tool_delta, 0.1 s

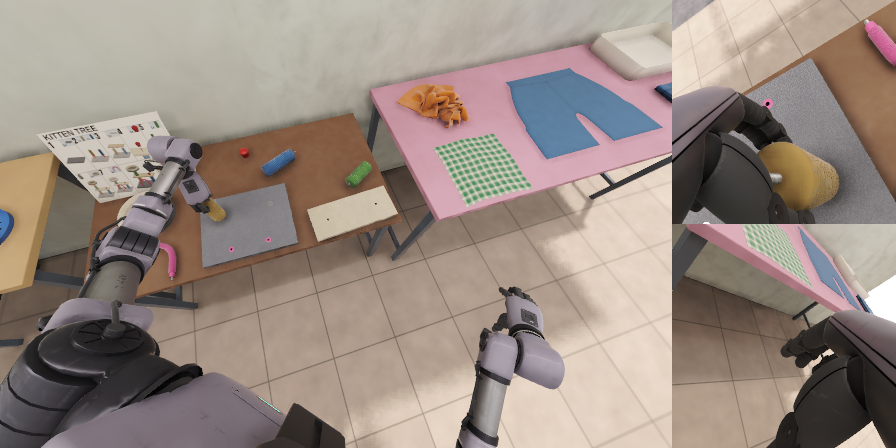R 490 711 31, 24 97 5, 43 -15 89, 96, tips 15 -12 123, 26 105 124, 5 106 125, -16 106 122, -40 102 103. L -501 727 413, -19 94 29, -36 -34 87, 55, tips 15 -12 124, 24 -82 125, 5 -83 125, -12 -42 56, -28 -40 51. Base. Head 28 67. Camera 1571, 0 92 40, 100 0 0

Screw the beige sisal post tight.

R500500500t500500500i500500500m500500500r500500500l500500500 L499501499499501497487t500501500i500499500m500499500r500501500l500500501 B500500500
